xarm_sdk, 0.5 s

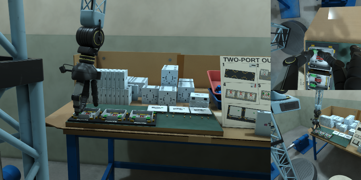R 454 207 65, -19 6 -98, 92 35 -16, 10, tips 0 -19 176, 30 113 166, 0 15 179, -30 118 163. Base. Camera -257 -421 339, 86 46 -21, 47 -88 1
arm.set_servo_cartesian([454.0, 206.9, 64.7, -170.8, -7.3, 109.6])
arm.set_gripper_position(57)
arm.move_thumb(0.0, -18.5, 176.4)
arm.move_index(30.3, 112.8, 166.4)
arm.move_middle(0.0, 15.1, 178.7)
arm.move_ring(-30.3, 117.5, 163.3)
base.move(0.0, 0.0, 0.0)

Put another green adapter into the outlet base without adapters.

arm.set_servo_cartesian([452.6, 210.8, 62.5, -170.9, -0.4, 111.1])
arm.set_gripper_position(0)
arm.move_thumb(0.0, -15.4, 175.2)
arm.move_middle(0.0, 10.3, 177.0)
arm.move_ring(-30.3, 118.1, 162.9)
